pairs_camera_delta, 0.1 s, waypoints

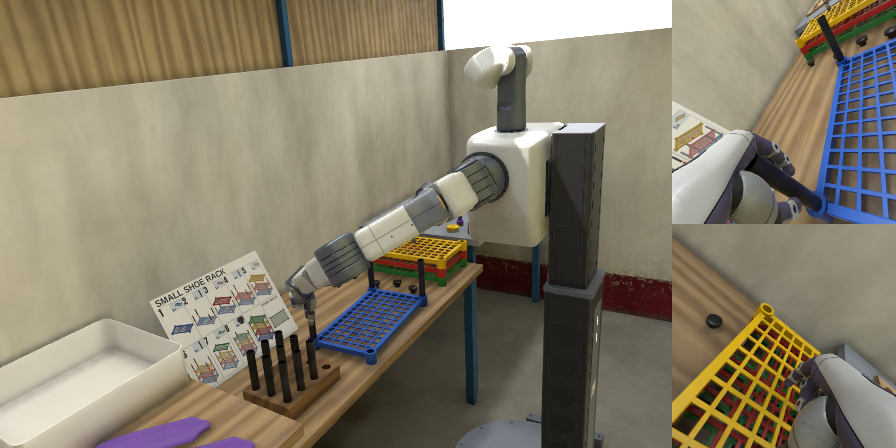R 276 59 2129, 10 95 30, -81 -10 57, 53, tips 15 0 124, 15 92 126, 6 44 74, -10 40 66, -21 39 60. L -78 286 1594, 8 89 44, 14 43 -89, 22, tips 15 -28 124, 24 -66 125, 7 -64 126, -10 -43 56, -22 -41 51. Base. Camera 848, -10 -95 -30

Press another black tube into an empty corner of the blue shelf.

R: position x=+1 y=+11 z=+5 grip=-2 thumb thumb_x=-1 thumb_y=+1 thumb_z=+0 index index_x=+0 index_y=+0 index_z=+0 middle middle_x=+0 middle_y=+0 middle_z=+0 ring ring_x=+0 ring_y=+0 ring_z=+0 little little_x=+0 little_y=+0 little_z=-1 | L: position x=+3 y=+33 z=+8 rotation rx=-0.2 ry=+0.0 rz=+0.2 grip=+1 thumb thumb_x=+0 thumb_y=+1 thumb_z=+0 index index_x=+0 index_y=+0 index_z=+0 middle middle_x=+0 middle_y=-2 middle_z=-1 ring ring_x=+0 ring_y=+2 ring_z=+6 little little_x=+0 little_y=+2 little_z=+5 | base forward=+0 left=+0 turn_left=+0.0
